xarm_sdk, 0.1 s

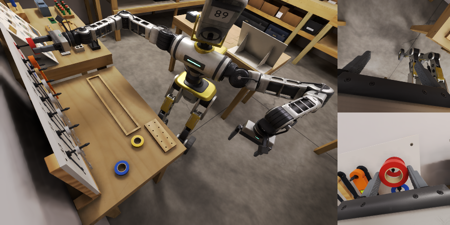R 545 -559 332, 96 -26 0, -26 -96 0, 65. L 286 391 212, 0 0 -100, 0 -100 0, 110. Base. Camera 753 215 760, -56 -25 -79, -57 81 16
right.set_servo_cartesian([545.3, -558.6, 332.5, 128.0, -89.8, 36.7])
right.set_gripper_position(501)
left.set_servo_cartesian([285.6, 391.5, 211.6, 179.9, 0.0, 0.1])
left.set_gripper_position(850)
base.move(0.0, 0.0, 0.0)

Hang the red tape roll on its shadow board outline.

right.set_servo_cartesian([563.1, -563.5, 327.9, 135.4, -89.7, 29.2])
right.set_gripper_position(457)
left.set_servo_cartesian([285.7, 391.5, 211.6, 179.9, 0.0, 0.1])
base.move(0.1, 0.0, 0.0)
